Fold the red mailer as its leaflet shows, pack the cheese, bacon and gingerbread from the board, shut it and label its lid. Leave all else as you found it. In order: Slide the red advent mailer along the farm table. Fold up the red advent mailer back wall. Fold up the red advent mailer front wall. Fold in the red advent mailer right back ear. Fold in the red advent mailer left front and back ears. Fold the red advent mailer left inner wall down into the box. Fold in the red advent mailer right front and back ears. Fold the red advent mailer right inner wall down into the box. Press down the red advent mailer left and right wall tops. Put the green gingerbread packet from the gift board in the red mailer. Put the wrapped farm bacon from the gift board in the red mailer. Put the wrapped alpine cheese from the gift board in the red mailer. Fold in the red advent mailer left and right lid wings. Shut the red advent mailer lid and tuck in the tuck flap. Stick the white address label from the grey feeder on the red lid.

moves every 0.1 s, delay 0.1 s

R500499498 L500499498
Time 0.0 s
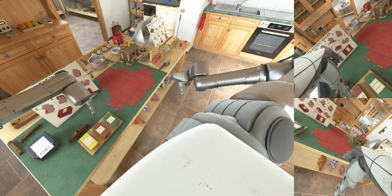C551 R548637382500600500432500574104t509490633i525612635m507613635r489613631e627546315 L417634346500600500567500426104t509510633i525388635m506387635r489387631e381562260 E457551

B500499500
B500495501
R500498499 L500499499 B500490503
B500485504
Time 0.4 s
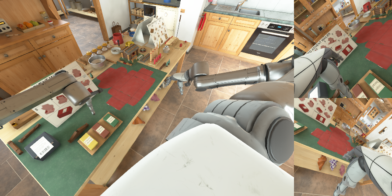C551 R549637382500600500432500574104t509490633i525612635m507613635r489613631e628546315 L417634346500600500567500426104t509510633i525388635m506387635r489387631e382562260 E457551

B499480505
B499475506
B500470507
B500466508
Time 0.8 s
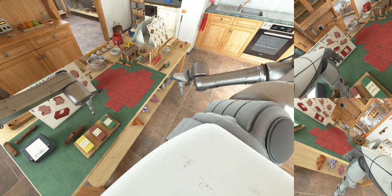C551 R549637382500600500432500574104t509490633i525612635m507613635r489613631e628546315 L417634347500600500567500426104t509510633i525388635m506387635r489387631e382562260 E457551

B499461509
B499457510
B499453511
B500450512
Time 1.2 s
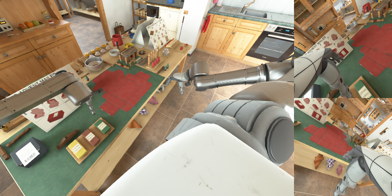C551 R549637382500600500432500574104t509490633i525612635m507613635r489613631e626546313 L417634347500600500567500426104t509510633i525388635m506387635r489387631e380562259 E457551

B500446513
B499444513
B499441514
B499439515
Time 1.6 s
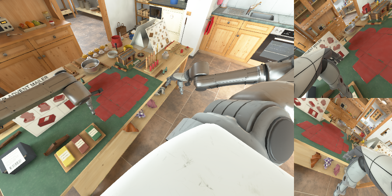C551 R549637382500600500432500574104t509490633i525612635m507613635r489613631e626546312 L417634346500600500567500426104t509510633i525388635m506387635r489387631e380562258 E457551

B500437515
B499436515
B499435515
B499434516
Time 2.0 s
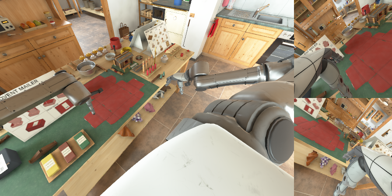C551 R548637382500600500432500574104t509490633i525612635m507613635r489613631e625546312 L417634346500600500567500426104t509510633i525388635m506387635r489387631e379562258 E457551

B500435516
B500435516
B499435515
B499436515
